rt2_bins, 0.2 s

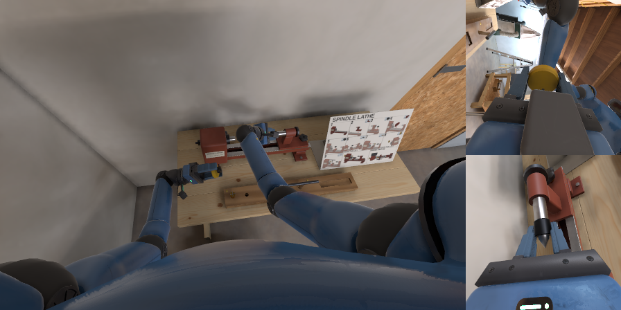R 629 -275 945, 36 -69 -63, -87 0 -49, 31. L 434 11 1028, -7 -96 26, 2 26 97, 57. Base. Camera 96 -2 1718, 50 -8 -86, -14 -99 0

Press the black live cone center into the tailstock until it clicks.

0 128 130 128 128 128 128 254 128 128 128 128 128 128 128 128 128 128
